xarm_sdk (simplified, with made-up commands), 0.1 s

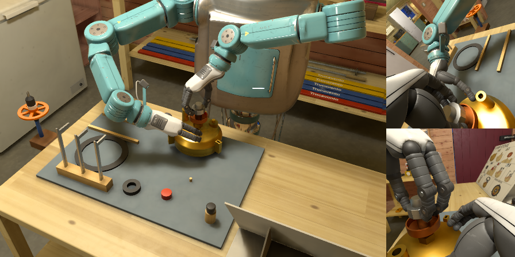R 424 -122 85, -62 41 -67, 48 87 9, 65, tips 18 7 125, 21 86 125, 6 88 124. L 386 -105 148, 0 0 -100, -75 66 0, 36, tips 16 -21 124, 21 -71 125, 4 -72 125. Base. Camera 1243 112 792, -75 -20 -64, -27 96 1
right.set_servo_cartesian([424.4, -121.5, 85.2, 172.2, -47.8, 157.2])
right.set_gripper_position(578)
right.move_thumb(18.4, 6.8, 124.5)
right.move_index(21.3, 86.1, 125.3)
right.move_middle(5.7, 88.0, 124.5)
left.set_servo_cartesian([386.2, -105.4, 147.6, 179.9, 0.0, -131.2])
left.set_gripper_position(320)
left.move_thumb(15.9, -20.6, 124.4)
left.move_index(21.3, -71.5, 125.5)
left.move_middle(4.0, -72.1, 125.3)
base.move(0.0, 0.0, 0.0)

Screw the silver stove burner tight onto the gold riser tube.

right.set_servo_cartesian([423.2, -121.7, 81.0, 172.7, -47.8, 157.0])
right.set_gripper_position(567)
right.move_thumb(15.5, 8.0, 124.5)
right.move_index(21.2, 85.8, 125.3)
right.move_middle(4.3, 86.2, 124.9)
left.set_servo_cartesian([387.2, -103.4, 147.2, 179.8, 0.3, -152.1])
left.set_gripper_position(303)
left.move_thumb(15.5, -19.0, 124.3)
left.move_index(21.3, -66.0, 125.5)
left.move_middle(4.0, -70.1, 125.2)
